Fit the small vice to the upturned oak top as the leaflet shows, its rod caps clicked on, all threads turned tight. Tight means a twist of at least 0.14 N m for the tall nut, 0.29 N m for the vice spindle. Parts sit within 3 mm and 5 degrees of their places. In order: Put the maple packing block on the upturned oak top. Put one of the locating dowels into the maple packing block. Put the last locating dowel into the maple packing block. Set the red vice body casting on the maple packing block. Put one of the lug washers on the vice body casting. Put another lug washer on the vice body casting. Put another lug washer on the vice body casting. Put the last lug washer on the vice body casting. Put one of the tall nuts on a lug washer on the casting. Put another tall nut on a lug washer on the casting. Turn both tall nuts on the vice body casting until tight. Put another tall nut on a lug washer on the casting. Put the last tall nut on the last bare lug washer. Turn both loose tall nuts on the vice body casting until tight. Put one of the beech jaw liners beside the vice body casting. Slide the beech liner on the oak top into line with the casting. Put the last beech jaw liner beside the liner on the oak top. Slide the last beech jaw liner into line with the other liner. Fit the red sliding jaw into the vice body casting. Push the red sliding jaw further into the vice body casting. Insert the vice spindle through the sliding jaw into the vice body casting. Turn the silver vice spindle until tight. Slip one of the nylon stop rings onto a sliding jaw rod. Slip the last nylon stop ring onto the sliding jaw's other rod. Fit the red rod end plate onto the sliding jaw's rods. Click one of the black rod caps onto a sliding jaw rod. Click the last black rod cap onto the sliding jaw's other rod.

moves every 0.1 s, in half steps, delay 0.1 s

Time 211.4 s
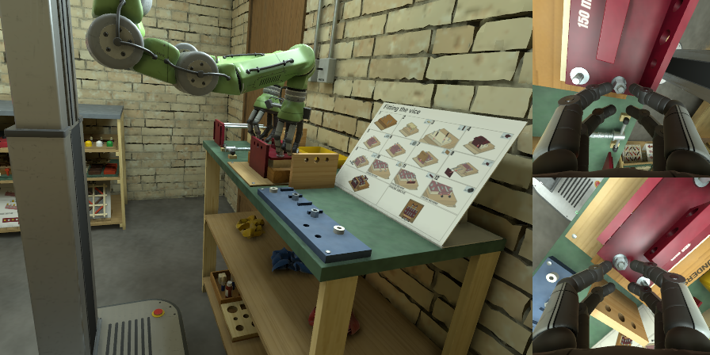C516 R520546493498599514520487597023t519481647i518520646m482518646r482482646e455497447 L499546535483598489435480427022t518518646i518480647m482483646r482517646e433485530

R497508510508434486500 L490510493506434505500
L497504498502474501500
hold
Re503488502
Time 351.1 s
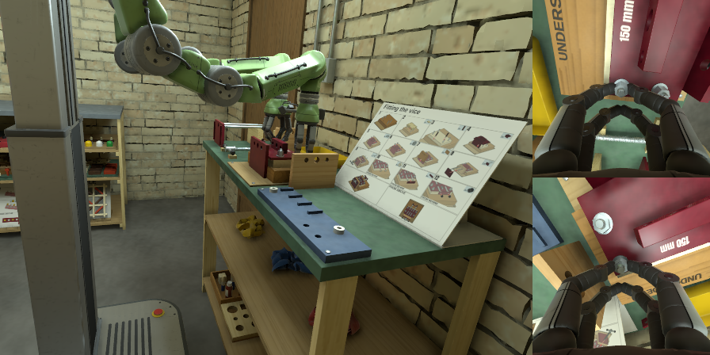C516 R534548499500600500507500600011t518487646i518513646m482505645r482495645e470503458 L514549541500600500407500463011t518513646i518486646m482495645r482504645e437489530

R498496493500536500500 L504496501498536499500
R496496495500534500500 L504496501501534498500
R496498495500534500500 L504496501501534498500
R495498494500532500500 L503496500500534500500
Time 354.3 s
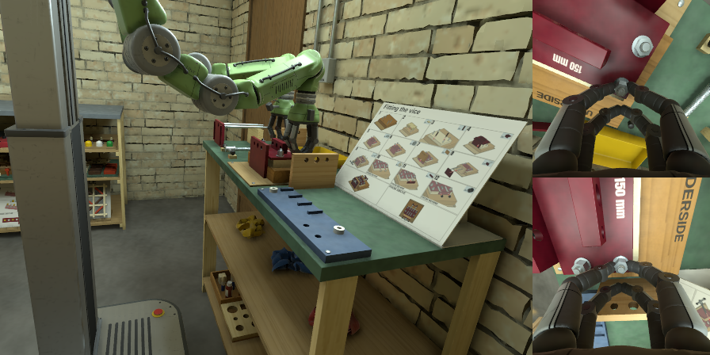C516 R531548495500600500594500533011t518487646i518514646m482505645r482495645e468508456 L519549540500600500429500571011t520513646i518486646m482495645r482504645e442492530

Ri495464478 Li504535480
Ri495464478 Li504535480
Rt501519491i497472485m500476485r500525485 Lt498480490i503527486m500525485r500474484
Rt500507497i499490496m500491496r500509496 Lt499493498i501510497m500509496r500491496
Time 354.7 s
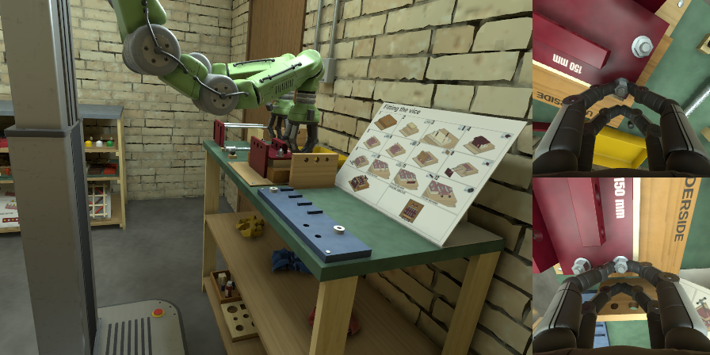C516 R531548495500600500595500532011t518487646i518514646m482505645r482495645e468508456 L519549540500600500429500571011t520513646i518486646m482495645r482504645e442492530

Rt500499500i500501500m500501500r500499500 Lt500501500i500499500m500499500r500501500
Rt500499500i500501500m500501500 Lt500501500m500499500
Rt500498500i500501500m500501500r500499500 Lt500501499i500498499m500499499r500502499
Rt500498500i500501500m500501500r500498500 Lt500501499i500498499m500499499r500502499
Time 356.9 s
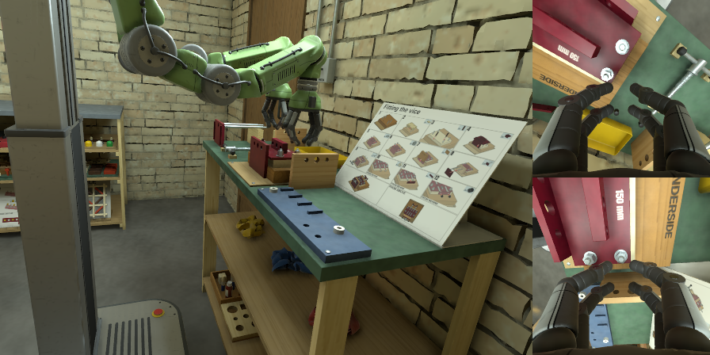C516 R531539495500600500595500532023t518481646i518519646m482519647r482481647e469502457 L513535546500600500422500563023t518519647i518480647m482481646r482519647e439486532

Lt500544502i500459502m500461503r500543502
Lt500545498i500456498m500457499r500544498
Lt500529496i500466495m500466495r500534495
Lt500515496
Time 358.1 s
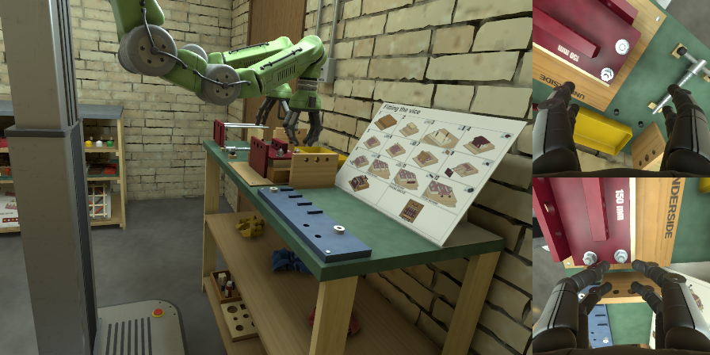C516 R531539495500600500595500532039t518473649i518527649m482527649r482473649e469502457 L513535546500600500423500563126t518574646i518426647m482426646r482574647e439486532

Ri500533495m500534495r500467495
Rt500483496m500518496
Rt500492498
Ri500503499
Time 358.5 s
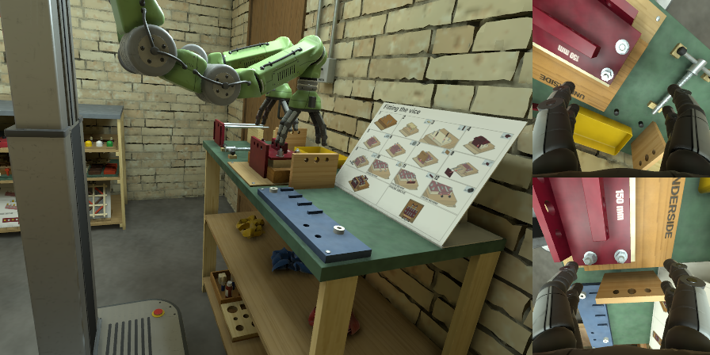C516 R531539495500600500595500532126t518428647i518572647m482573647r482428647e469502457 L513535546500600500423500563126t518574646i518426647m482426646r482574647e439486532

hold
Rt500506500i500497500m500497500r500503500 Lt500497500i500503500m500503500r500497500
R498498496500494500500t500513500i500491500m500492500r500508500 Lt500491500i500508500m500509500r500492500
R498496493500488500500i500488500m500489500r500512500 Lt500488500i500511500m500512500r500488500
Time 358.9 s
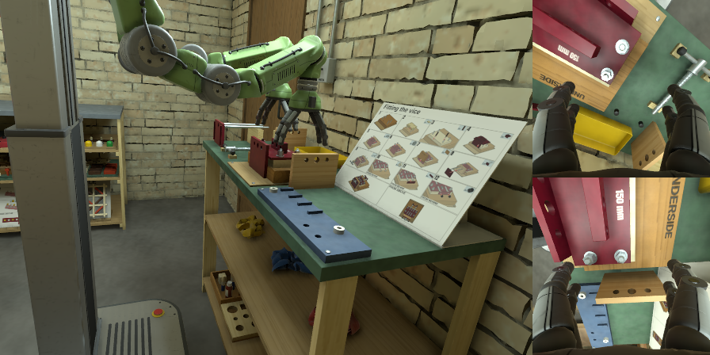C516 R531539495500600500595500532126t518428647i518572647m482572647r482429647e469502457 L513535546500600500423500563126t518572646i518428647m482428647r482572647e439486532

R496496492500484500500t500510500i500489500m500490500r500511500 Lt500489500i500510499m500512500r500489500
R497496490501480498500t500507500i500489500m500490500r500511500 Lt500492500i500510499m500511500r500489500
R497496488500474500500t500506500i500489500m500490500r500511500 Lt500494500i500510500m500512500r500489500
R498494486500468500500t500505500i500489500m500490500r500511500 Lt500495500i500512500m500512500r500489500
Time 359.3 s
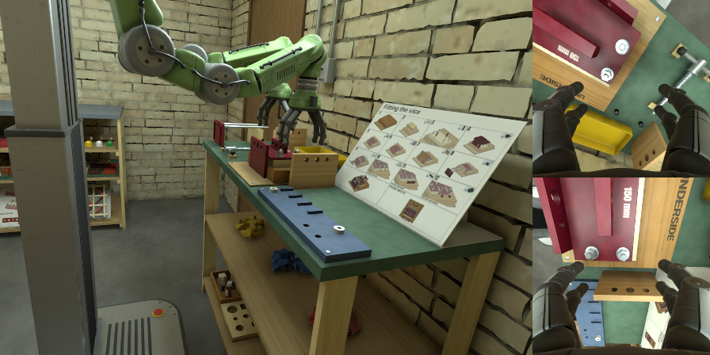C516 R531538494500600500591500542103t518441647i518559647m482561647r482441647e468501456 L513535546500600500423500563104t518559647i518440647m482441647r482560647e439486532

R498494486500466500500t500505500i500489500m500490500r500511500 Lt500495500i500512500m500512500r500489500
R498494486500464500500t500506500i500488500m500490500r500511500 Lt500494500i500511500m500512500r500489500
R498494486500464500500t500508500i500488500m500490500r500511500 Lt500492500i500512500m500512500r500489500
R496496485500466500500t500508500i500488500m500489500r500511500 Lt500491500i500512500m500512500r500489500
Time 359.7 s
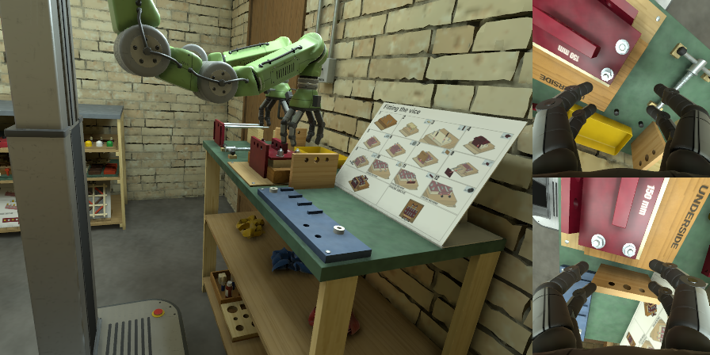C516 R531537491500600500575500566079t518448647i518544647m482547647r482456647e467500454 L513535546500600500423500563081t518552647i518455647m482457647r482545647e439486532

R496494485500466500500t500509500i500488500m500489500r500512500 Lt500491500i500512500m500512500r500488500
R496494485500466500500t500508500i500488500m500488500r500512500 Lt500491500i500512500m500512500r500488500
R496496485500466500500t500508500i500488500m500488500r500512500 Lt500491500i500512500m500512500r500488500
R498494486498464499500t500510500i500495500m500487500r500511500 Lt500488500i500511500m500505500r500489500
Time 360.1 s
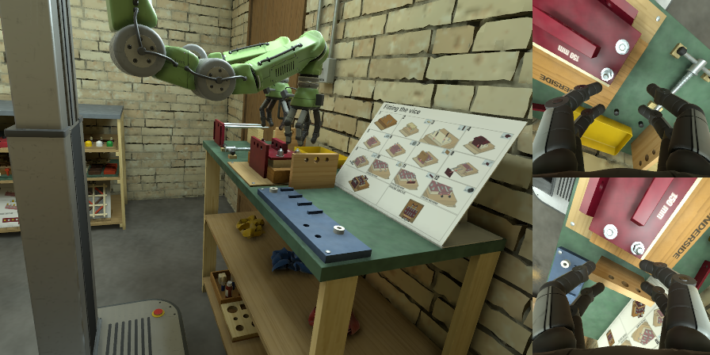C516 R530537488500600501556499583055t518459647i518530647m482534647r482469647e466499452 L513535546500600500423500563057t518541647i518468647m482471647r482532647e439486532

R498494486498464499500t500512500i500494500m500494500r500506500 Lt500488500i500506500m500505500r500494500
R498494486499466502500t500512500m500493500r500504500 Lt500488500i500504500m500503500r500495500
R496496485499466502500t500506499i500498499m500497499r500502499 Lt500498500i500505499m500506499r500495499
R496496485500466500500t500507498i500488497m500486496r500512497 Lt500491497i500517494m500517494r500483494
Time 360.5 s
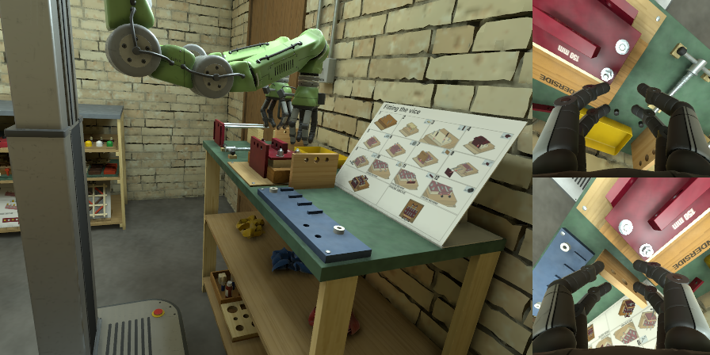C516 R530536485500600500536500593037t518471647i518524647m482526647r482477647e465497451 L513535546500600500423500563036t518528647i518476647m482476647r482524647e439486532

R496496485500464500500t500503500i500499500m500498500r500501500 Lt500496500i500501500m500501500r500499500
R496496485500464500500t500503499i500496499m500496499r500504499 Lt500493498i500506498m500506498r500494498
R498496486500466500500t500510498i500489497m500490497r500510497 Lt500500502i500492503m500491503r500508503
R498498486500466500500t500502501i500503501m500503501r500496501
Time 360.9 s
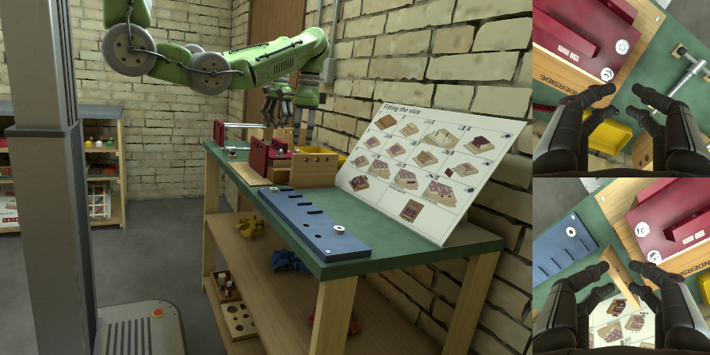C516 R530535482500600500511500599027t518476646i518519646m482519646r482482646e464496449 L513535546500600500423500563022t518522646i518484645m482484645r482516645e439486532

R498500486500466500500t500500501 Lt500501501
R497500488500468500500r500491502
R497502488498472499500 Lm500499500
R496504489498474499500 Lr500501500
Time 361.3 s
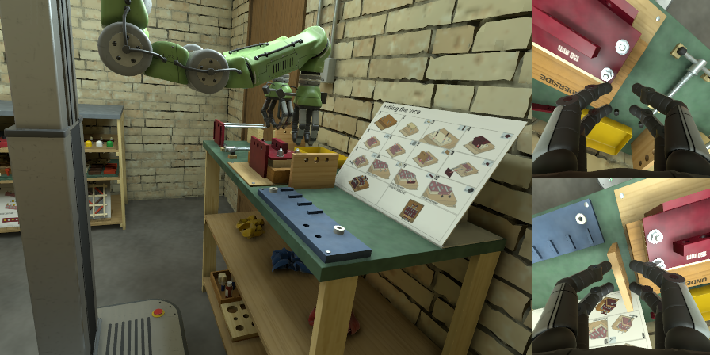C516 R530535479500600500486500599026t518479646i518520647m482520647r482479647e463495447 L513535546500600500423500563027t518522647i518479647m482478647r482521647e439486532

R497508490500478500500m500501500
R498512493500480500500
R498514493500486500500
R498514496500492500500
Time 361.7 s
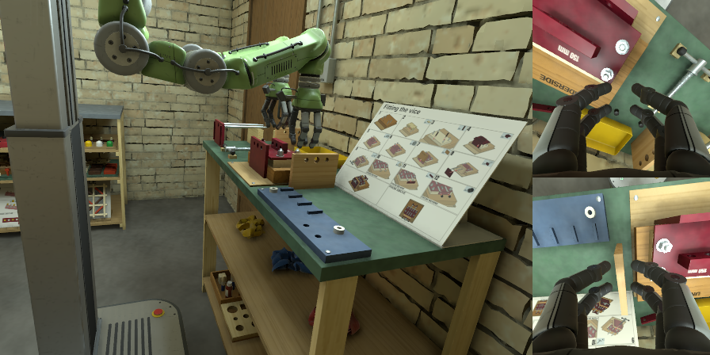C516 R530537478500600500469500595027t518478646i518522647m482522647r482478646e462495446 L513535546500600500423500563027t518522646i518479647m482478647r482522647e439486532

R497514498
R498510499
hold
hold
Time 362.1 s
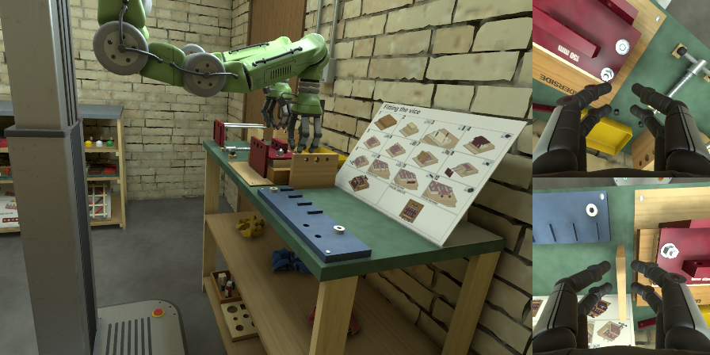C516 R530540477500600500466500594027t518478646i518522647m482522647r482478646e461497446 L513535546500600500423500563027t518522646i518479647m482478647r482522647e439486532

hold
R498514499500498500500
R500530500
R500532500
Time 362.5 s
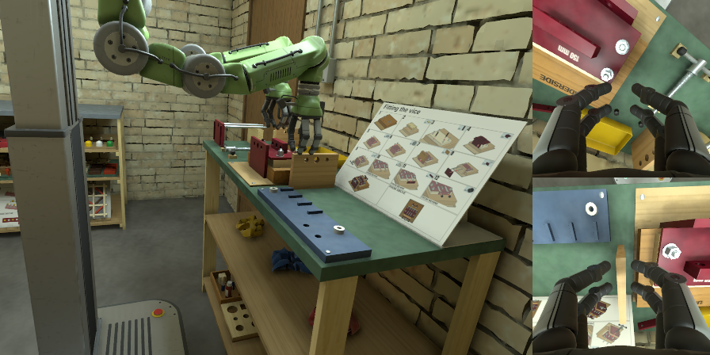C516 R530544477500600500465500594027t518478646i518522647m482522647r482478646e461499446 L513535546500600500423500563027t518522646i518479647m482478647r482522647e439486532

R498524499
R497514500
hold
hold
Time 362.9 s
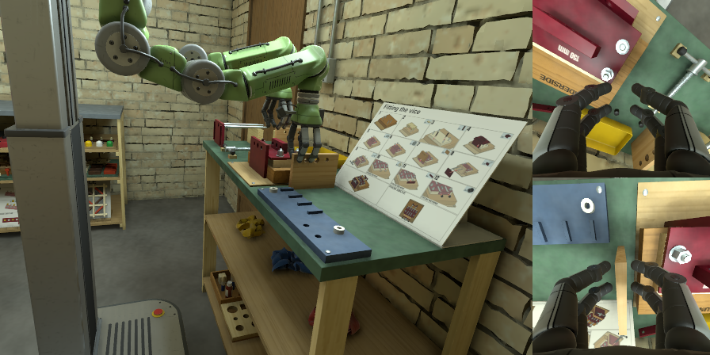C516 R530547477500600500465500594027t518478646i518522647m482522647r482478646e461501446 L513535546500600500423500563027t518522646i518479647m482478647r482522647e439486532

R497498498
Rt500502500i500497500m500497500r500502500
R498498499t500505500i500495500m500494500r500505500
Ri500495500
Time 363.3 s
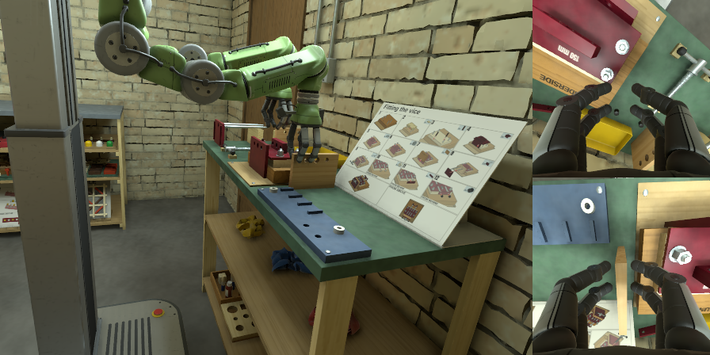C516 R530547477500600500465500594026t518479646i518521647m482521647r482479646e461501446 L513535546500600500423500563027t518522646i518479647m482478647r482522647e439486532

Rt500505500i500495500m500494500r500505500
Rt500505500i500495500m500494500r500505500
Rt500505500i500495500m500494500r500505500
Rt500505500i500495500m500494500r500505500
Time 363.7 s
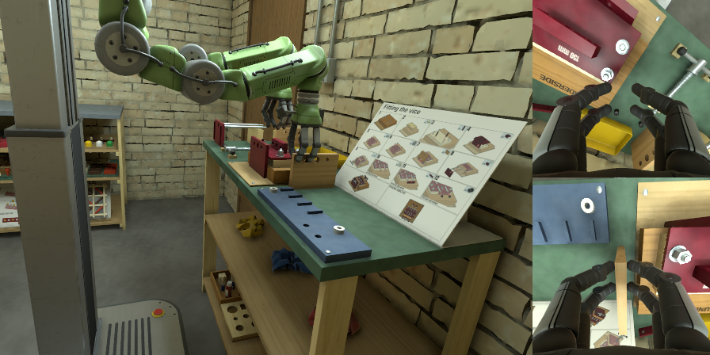C516 R530547477500600500465500594013t518486647i518515647m482514647r482485647e461501446 L513535546500600500423500563027t518522646i518479647m482478647r482522647e439486532

Rt500499500i500499500m500499499r500502500
Rt500509496i500485494m500485493r500513495
Rt500519490i500472485m500472484r500526486
Rt500526485i500464477m500463477r500535478
Ri500466478m500465478
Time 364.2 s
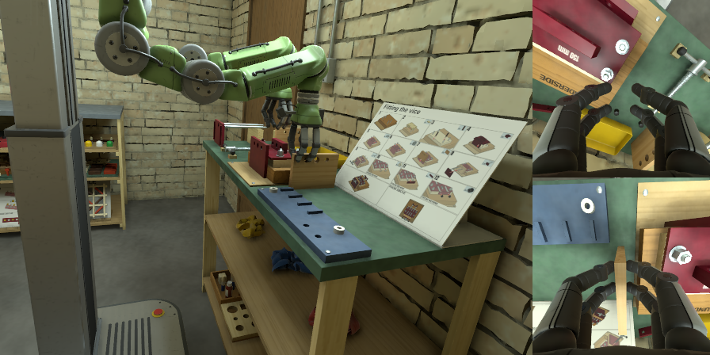C516 R530547477500600500465500594010t518487646i518512647m482512646r482487646e461501446 L513535546500600500423500563027t518522646i518479647m482478647r482522647e439486532

Rt500525487i500466479m500466479
Rr500533480
hold
R497494500
R497480500
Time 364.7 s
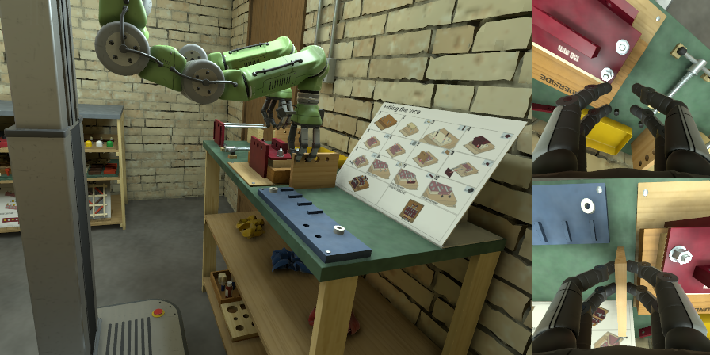C516 R530547477500600500465500594008t518488646i518512646m482511646r482488646e461501446 L513535546500600500423500563027t518522646i518479647m482478647r482522647e439486532

R494464498501494498500
R481442496502480494500
R466426495503464490500
R452420494502446487500
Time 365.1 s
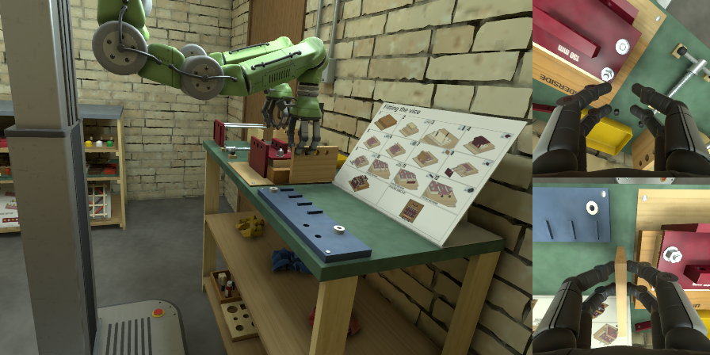C516 R529540477502600501459500591008t518488646i518512646m482511646r482488646e459498445 L514535546500600500423500563027t518522646i518479647m482478647r482522647e439486532

R442424491502436484500
R435436494502430481500e439498475 Le504498501
R435448497500430483500
R434464498498430483500
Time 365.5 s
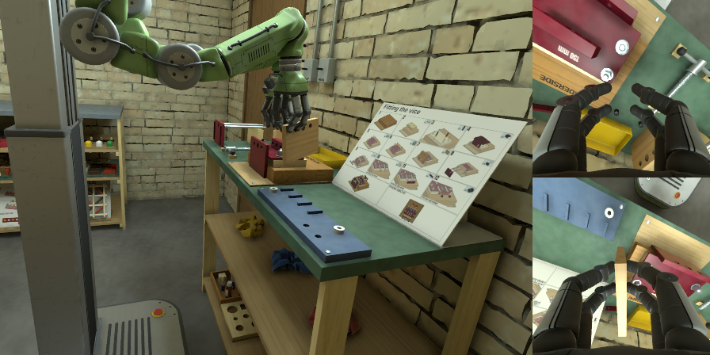C516 R518525476513599506425506566008t518488646i518512646m482511646r482488646e447494440 L513535546500600500423500563027t518522646i518479647m482478647r482522647e439486532

R433472500496430482500
R430482500494430485500
R432488501491432488500
R439502502491438496500
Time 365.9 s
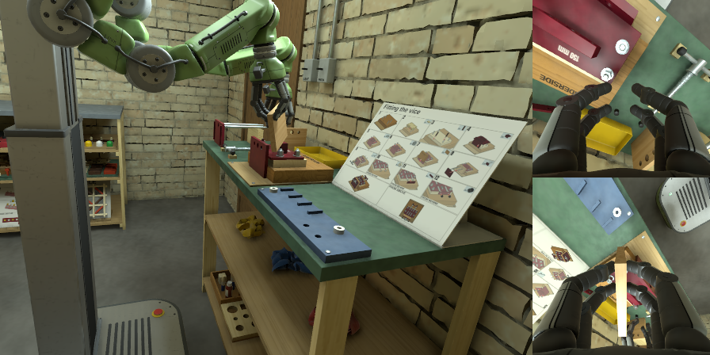C516 R505519476521597511404518521008t518488646i518512646m482511646r482488646e434496434 L513535546500600500423500563027t518522646i518479647m482478647r482522647e439486532

R455518504489448502500
R476542509487458508500
R496562515485466514500
R513574520484476518500
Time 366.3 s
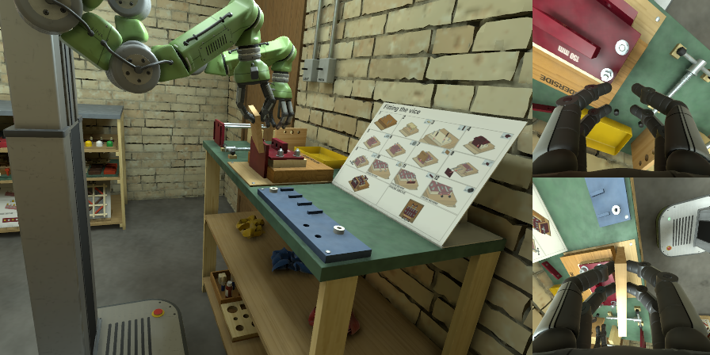C516 R495525477515598510404517478008t518488646i518512646m482511646r482488646e430497432 L513535546500600500423500563027t518522646i518479647m482478647r482522647e439486532

R524578521484482518500
R528568519489488514500
R528550516494494508500
R524532511498498503500
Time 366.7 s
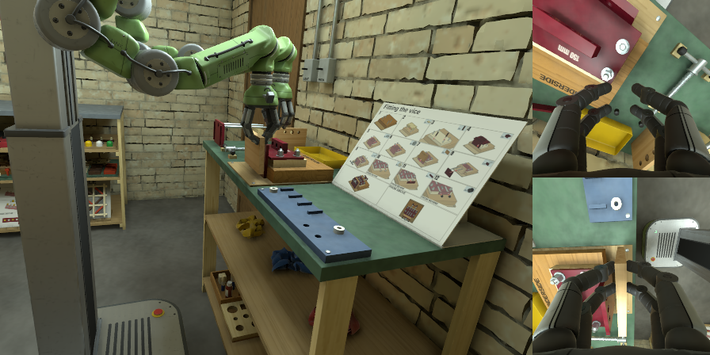C516 R499539481503600501406503466008t518488646i518512646m482511646r482488646e437498437 L514535546500600500423500563027t518522646i518479647m482478647r482522647e439486532

R518520506499498502500
R510508503
R502500501503500500500
hold
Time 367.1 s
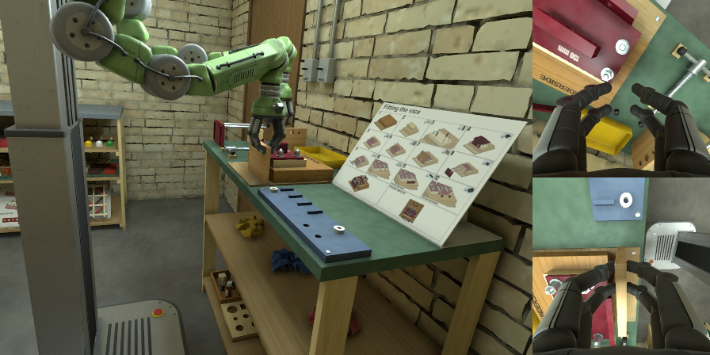C516 R504545483500600499407500464008t518488646i518512646m482511646r482488646e442500441 L513535546500600500423500563027t518522646i518479647m482478647r482522647e439486532

hold
hold
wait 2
R498500499
hold
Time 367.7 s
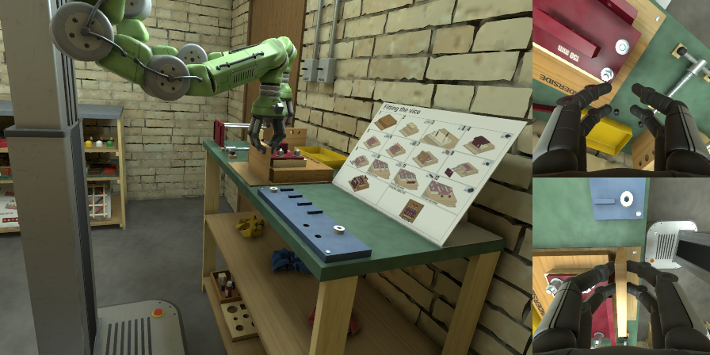C516 R504545483500600500407500464008t518488646i518512646m482511646r482488646e442500440 L513535546500600500423500563027t518522646i518479647m482478647r482522647e439486532

hold
hold
R502502504
R506504505500502500500
R505502504
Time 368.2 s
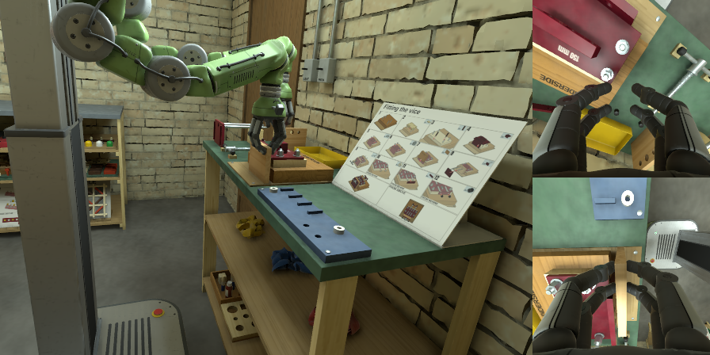C516 R505545483500600500406500465008t518488646i518512646m482511646r482488646e442501441 L513535546500600500423500563027t518522646i518479647m482478647r482522647e439486532

R502500501
R499502502
R498502499
R498502499t501524487m499467480
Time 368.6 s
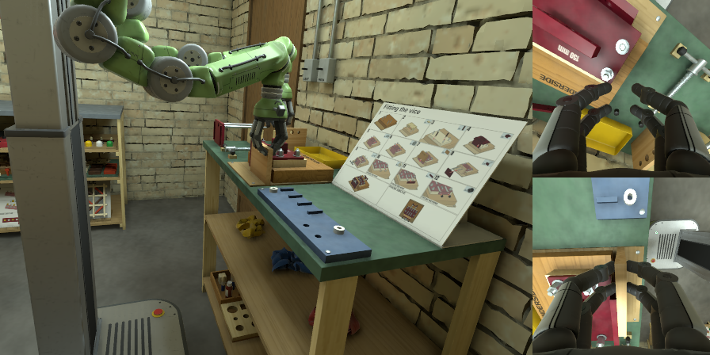C516 R505546484500600499406500465008t518488646i518512646m482511646r482488646e443501441 L513535546500600500423500563027t518522646i518479647m482478647r482522647e439486532

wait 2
Rt500519491i500473485m500474486r500526486
Rt500507497i500490496m500490496r500510496
Rt500499500i500501500m500501500r500499500
Rt500499500r500499500
Rt500498500i500501500m500501500r500498500
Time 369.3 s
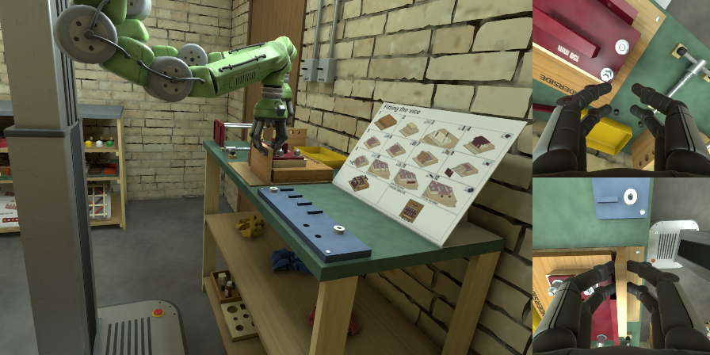C516 R505546484500600500406500465012t518486646i518514646m482513646r482486646e443501441 L513535546500600500423500563027t518522646i518479647m482478647r482522647e439486532

Rt500498500i500501500m500501500r500498500
Rt500494500i500506500m500507500r500495500
R498500496t500493500i500508500m500509500r500494500
R503498482t500495500i500506500m500507500
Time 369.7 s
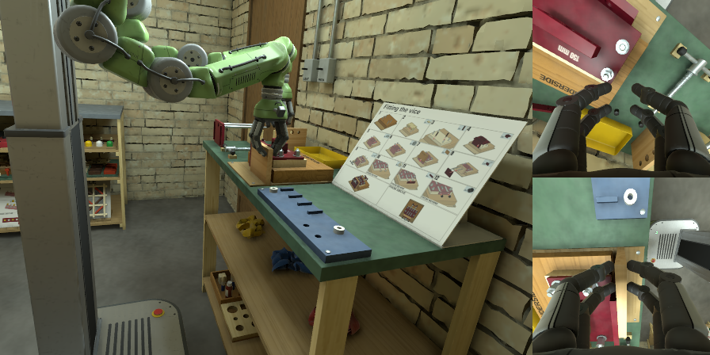C516 R505546483500600500406500465019t518482646i518517647m482517646r482483646e443501441 L513535546500600500423500563027t518522646i518479647m482478647r482522647e439486532

R509498467m500503500
R516498455
R518500449t500500501
R514500451
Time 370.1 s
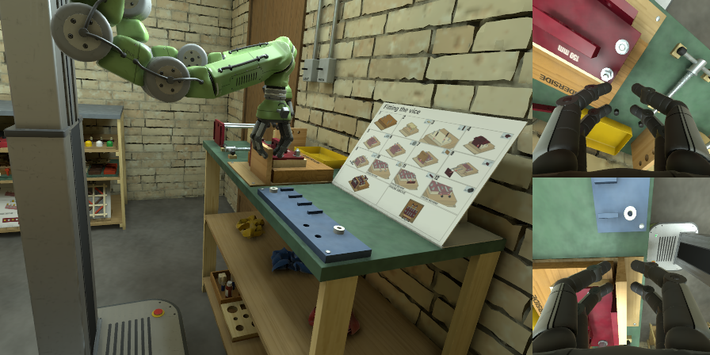C516 R508546476500600500406500465027t518478646i518522647m482522647r482479646e442501439 L513535546500600500423500563027t518522646i518479647m482478647r482522647e439486532

R508502459503500502500
R494510471515500506500
R480516480526500509500
R476514485524500508500
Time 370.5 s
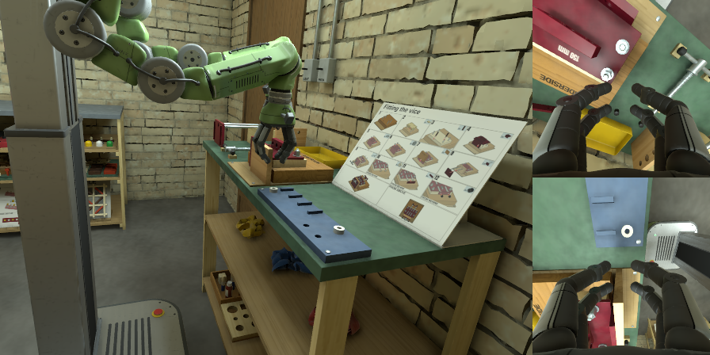C516 R509548469497600508406500465027t518478647i518522647m482522647r482479646e441501436 L513535546500600500423500563027t518522646i518479647m482478647r482522647e439486532

R480512490520500507500
R488506496512500504500
hold
hold
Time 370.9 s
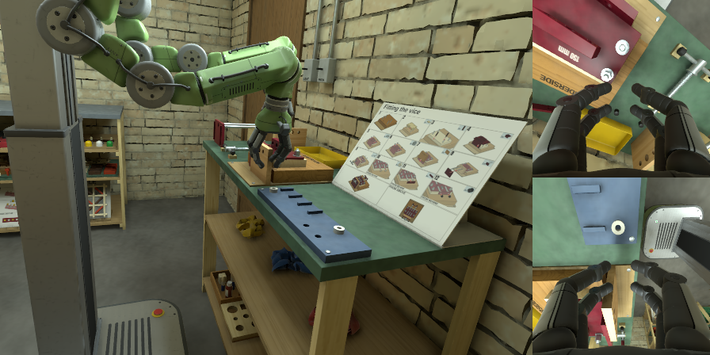C516 R505550467493598520406500465027t518478647i518522647m482522647r482479646e437504433 L513535546500600500423500563027t518522646i518479647m482478647r482522647e439486532

hold
hold
hold
R495498506e502490501
R494498518e505492504 Le502494501
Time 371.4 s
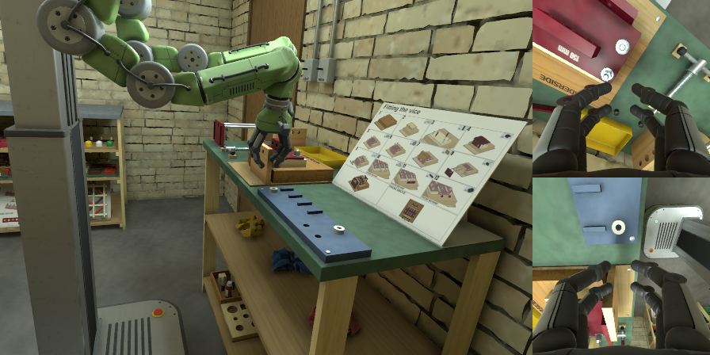C516 R505550468493598520406500465027t518478647i518522647m482522647r482479646e437503434 L513535546500600500423500563027t518522646i518479647m482478647r482522647e439486532

R490498527
R485500534500500500500r500499501
R484498538
R484498538
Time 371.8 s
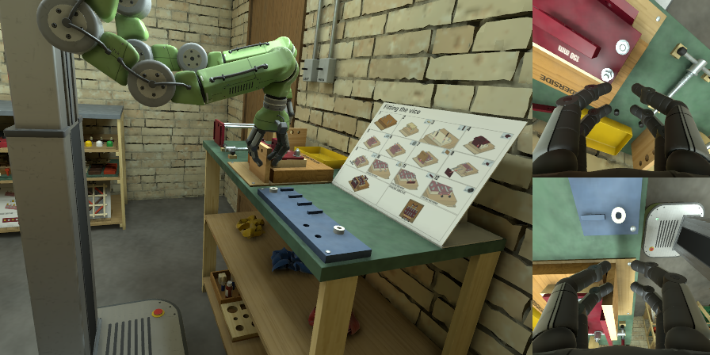C516 R503550474493598519406500465027t518478647i518522647m482522647r482479646e437504435 L513535546500600500423500563027t518522646i518479647m482478647r482522647e439485532

R484500535
R485500534
R487498528
R490498520
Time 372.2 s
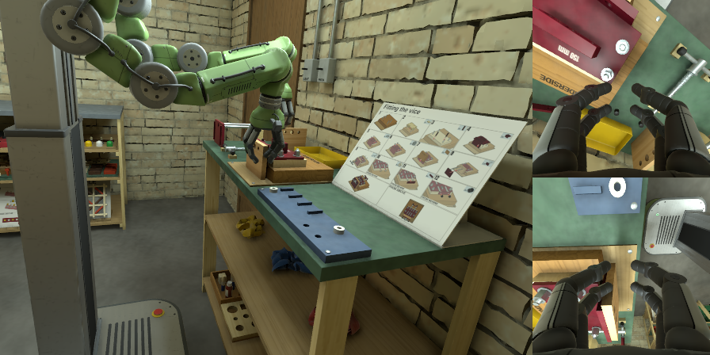C516 R501550481493598519406500465027t518478647i518522647m482522647r482478647e437505436 L513535546500600500423500563027t518522646i518479647m482478647r482522647e439485532

hold
hold
hold
hold
hold
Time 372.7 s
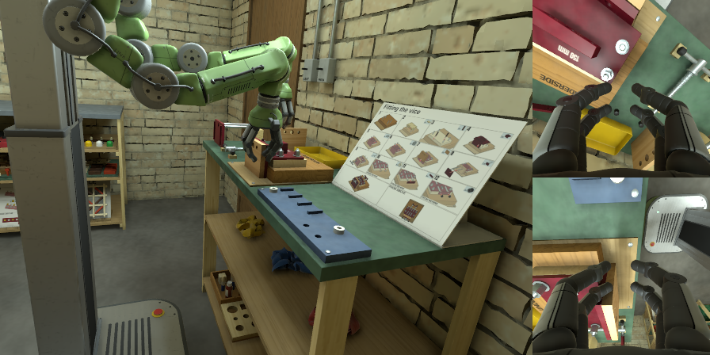C516 R500550483493598519406500465027t518478647i518522647m482522647r482478647e437505436 L513535546500600500423500563027t518522646i518479647m482478647r482522647e439485532

R501488488
R509480474
R519478457498508503500
R532482444494518505500
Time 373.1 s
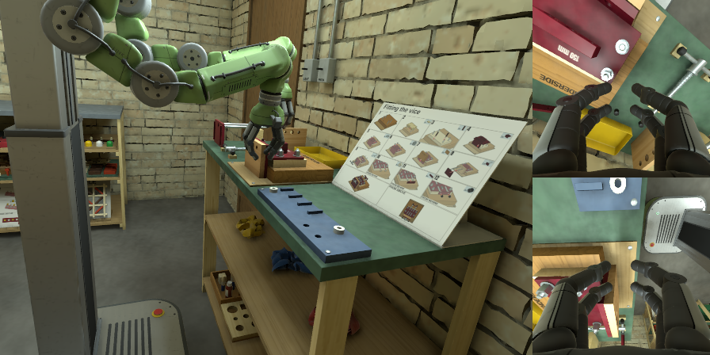C516 R501547480493598520406500466027t518478647i518522647m482522647r482478647e437504435 L513535546500600500423500563027t518522646i518479647m482478647r482522647e439485532

R544490431490530507500
R553498422487542508500
R555502416487550508500
R553502412486554505500
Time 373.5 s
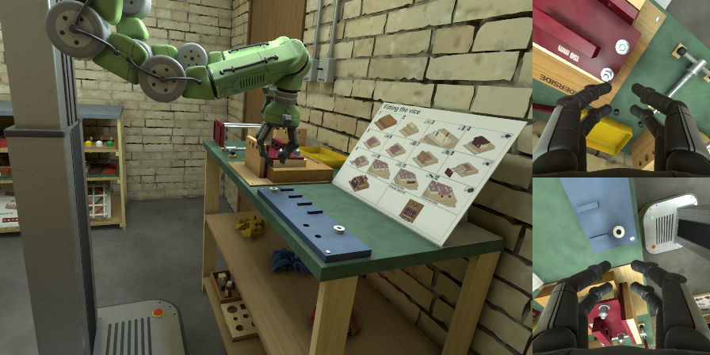C516 R511546464491599515401493490027t518478647i518522647m482522647r482478647e443501435 L513535546500600500423500563027t518522646i518479647m482478647r482522647e439485532

R547498410486556502500
R545496409486558499500
R545494409487558498500
R544496411487556498500
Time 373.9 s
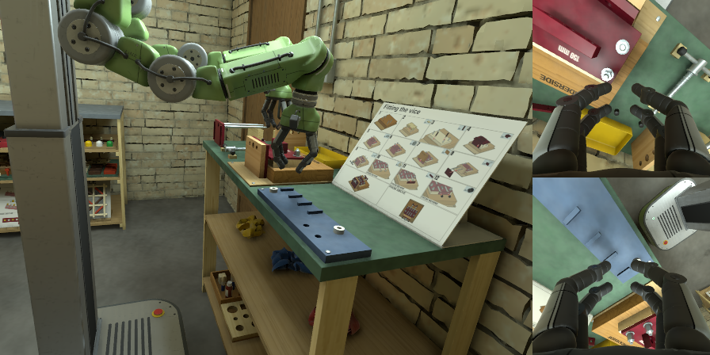C516 R522546445494599509406492532027t518478647i518522647m482522647r482478647e450500433 L513535546500600500423500563027t518522646i518479647m482478647r482522647e438485532

R542496417488552496500
R538494426490546497500
R531494438492540497500
R524496451492532497500
